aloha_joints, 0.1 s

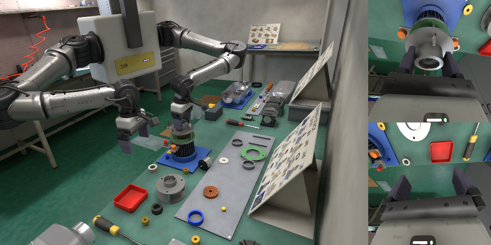R joints 70 59 -83 126 75 -88 45, 400 -250 233, 0 0 -100, 38 -92 0, 94. L joints 76 21 -102 118 75 -79 115, 343 16 175, -9 -2 -100, 26 -96 0, 59. Torso joints 451. Base. Camera 1029 -589 637, -66 60 -45, 70 71 -8
[1.321, 0.366, -1.782, 2.064, 1.310, -1.388, 2.000, 0.63, 1.213, 1.026, -1.449, 2.208, 1.314, -1.532, 0.783, 1.00, 0.451, 0.000, 0.000, 0.000]

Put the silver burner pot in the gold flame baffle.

[1.314, 0.365, -1.788, 2.055, 1.297, -1.383, 1.995, 0.52, 1.213, 1.025, -1.449, 2.207, 1.314, -1.532, 0.783, 1.00, 0.451, 0.000, 0.000, 0.000]
